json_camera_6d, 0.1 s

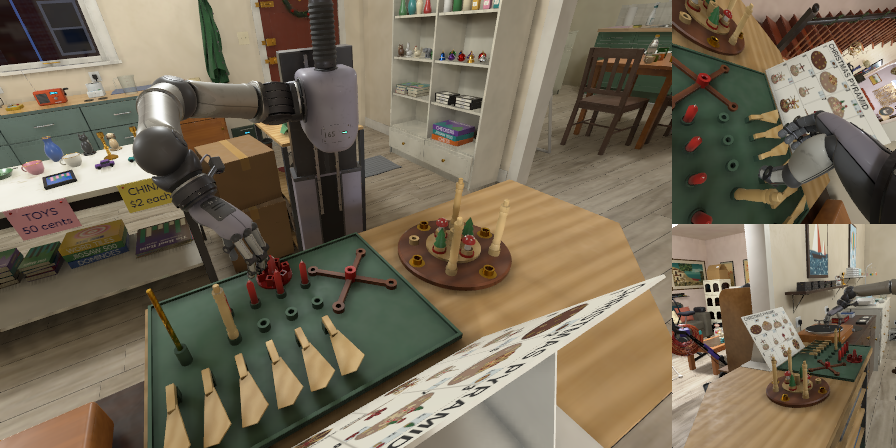R -145 57 515, 8 84 54, 87 21 -44, 46, tips 13 10 104, 18 68 105, 3 69 105, -11 69 103. Base. Camera 485, -7 -84 -54
{"arm": {"position": [-0.145, 0.057, 0.515], "rotation": [0.484, -0.506, 0.714, 0.872, 0.207, -0.444], "gripper": 0.046, "thumb": [0.013, 0.010, 0.104], "index": [0.018, 0.068, 0.105], "middle": [0.003, 0.069, 0.105], "ring": [-0.011, 0.069, 0.103]}, "base": [0.000, 0.000, 0.000]}

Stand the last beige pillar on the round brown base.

{"arm": {"position": [-0.183, 0.079, 0.500], "rotation": [0.529, -0.494, 0.690, 0.846, 0.240, -0.476], "gripper": 0.046, "thumb": [0.013, 0.010, 0.104], "index": [0.018, 0.068, 0.105], "middle": [0.003, 0.069, 0.105], "ring": [-0.011, 0.069, 0.102]}, "base": [0.000, 0.000, 0.000]}
